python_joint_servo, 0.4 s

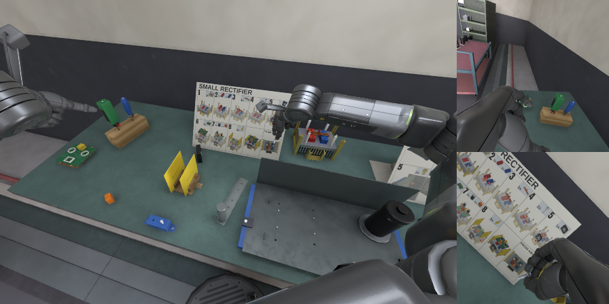R joints 85 64 -91 109 -128 72 -108, 493 -332 192, -1 0 -100, 94 -35 0, 4, tips 15 36 124, 24 57 125, 6 52 126, -10 40 64, -22 40 58. L joints 83 53 -68 118 -144 94 -45, 541 253 381, 69 -33 -65, -42 -91 1, 53, tips 15 1 125, 15 -92 126, 6 -43 72, -10 -40 64, -21 -39 58. Torso joints 388. Base. Head -16 47. Camera 58 -17 633, 66 -19 -73, -27 -96 0
right.servo_j([1.486, 1.123, -1.584, 1.894, -2.235, 1.257, -1.893])
right.gripper.move(0.004)
right.move_thumb(0.015, 0.036, 0.124)
right.move_index(0.024, 0.057, 0.125)
right.move_middle(0.006, 0.052, 0.126)
right.move_ring(-0.010, 0.040, 0.064)
right.move_little(-0.022, 0.040, 0.058)
left.servo_j([1.455, 0.929, -1.179, 2.060, -2.506, 1.642, -0.777])
left.gripper.move(0.053)
left.move_thumb(0.015, 0.001, 0.125)
left.move_index(0.015, -0.092, 0.126)
left.move_middle(0.006, -0.043, 0.072)
left.move_ring(-0.010, -0.040, 0.064)
left.move_little(-0.021, -0.039, 0.058)
torso.move(0.388)
base.move(0.000, 0.000, 0.000)
head.move(-0.277, 0.823)

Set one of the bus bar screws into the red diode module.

right.servo_j([1.483, 1.180, -1.553, 1.675, -2.183, 1.203, -2.009])
right.gripper.move(0.001)
right.move_thumb(0.015, 0.038, 0.124)
right.move_index(0.024, 0.056, 0.125)
right.move_middle(0.006, 0.051, 0.125)
right.move_little(-0.021, 0.040, 0.058)
left.move_thumb(0.015, 0.000, 0.125)
left.move_index(0.015, -0.093, 0.126)
left.move_middle(0.006, -0.043, 0.073)
left.move_ring(-0.010, -0.040, 0.065)
head.move(-0.276, 0.822)
